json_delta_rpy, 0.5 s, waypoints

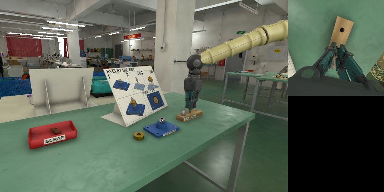R 682 -387 72, 0 0 -100, -96 26 0, 10. Base. Camera 417 430 334, 56 -78 -26, -81 -59 3

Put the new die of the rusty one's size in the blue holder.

{"arm": {"position": {"x": 7.0, "y": 34.9, "z": 53.7}, "rotation": {"roll": 0.1, "pitch": -0.1, "yaw": 18.5}, "grip": 0.00}, "base": {"forward": 0.2, "left": 0.0, "turn_left": 0.0}}
